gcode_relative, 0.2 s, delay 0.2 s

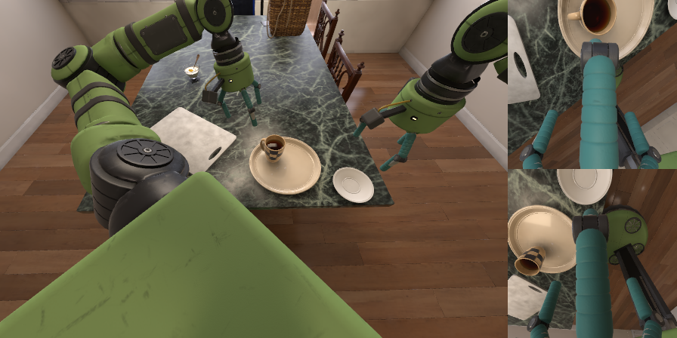R 477 5 287, 0 0 -100, 0 -100 0, 102. L 363 323 265, 7 -25 -96, 58 -77 25, 102. Camera 99 47 600, 37 36 -86, 69 -72 0

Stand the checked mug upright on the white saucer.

T1 G91 G1 X0.0 Y0.0 Z0.0 A0.0 B0.0 C0.0 S102.0
T2 G91 G1 X14.6 Y-11.2 Z3.2 A0.8 B0.5 C4.2 S102.0
